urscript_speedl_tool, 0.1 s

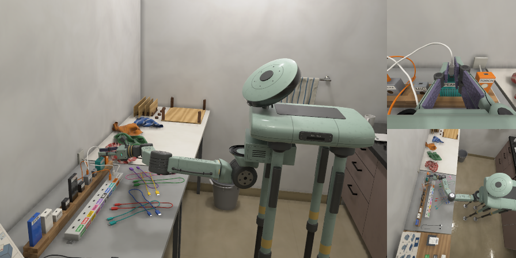R -452 778 1899, -98 15 13, 13 0 99, 11. Base. Camera 1734, 1 31 95, 100 -4 0

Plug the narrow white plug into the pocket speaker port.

speedl(in_tool([-0.024, -0.001, 0.010, 0.00, 0.00, 0.00]), a=5)
rq_move(255)
set_base([0.000, 0.000, 0.00])
